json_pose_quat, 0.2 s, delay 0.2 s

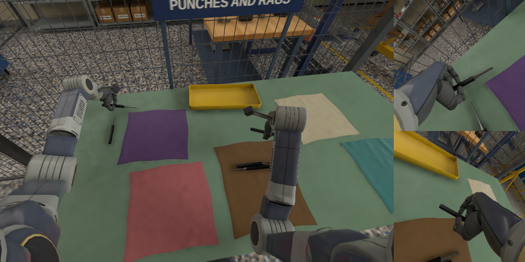R 513 -266 915, 0 0 -100, 91 -41 0, 2, tips 18 35 107, 19 58 108, 7 45 65, -10 42 57, -22 41 52. L 699 383 878, 0 0 -100, -100 -6 0, 2, tips 17 -34 107, 19 -57 108, 6 -44 64, -10 -42 57, -22 -41 52. Base. Head 0 52. Camera 110 1 1453, 61 0 -79, 0 -100 0
{"right": {"position": [0.513, -0.266, 0.915], "rotation": [0.003, 0.841, 0.541, 0.000], "gripper": 0.002, "thumb": [0.018, 0.035, 0.107], "index": [0.019, 0.058, 0.108], "middle": [0.007, 0.045, 0.065], "ring": [-0.010, 0.042, 0.057], "little": [-0.022, 0.041, 0.052]}, "left": {"position": [0.699, 0.383, 0.878], "rotation": [0.000, -0.727, 0.687, -0.002], "gripper": 0.002, "thumb": [0.017, -0.034, 0.107], "index": [0.019, -0.057, 0.108], "middle": [0.006, -0.044, 0.064], "ring": [-0.010, -0.042, 0.057], "little": [-0.022, -0.041, 0.052]}, "base": [0.000, 0.000, 0.000], "head": [-0.001, 0.909]}

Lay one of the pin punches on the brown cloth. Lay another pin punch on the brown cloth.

{"right": {"position": [0.473, -0.239, 0.916], "rotation": [-0.001, 0.766, 0.643, -0.002], "gripper": 0.000, "thumb": [0.019, 0.038, 0.104], "index": [0.019, 0.054, 0.106], "middle": [0.007, 0.044, 0.065], "little": [-0.021, 0.041, 0.053]}, "left": {"gripper": 0.000, "thumb": [0.018, -0.038, 0.105], "index": [0.019, -0.052, 0.105], "middle": [0.006, -0.045, 0.065], "ring": [-0.010, -0.043, 0.057], "little": [-0.021, -0.040, 0.053]}}
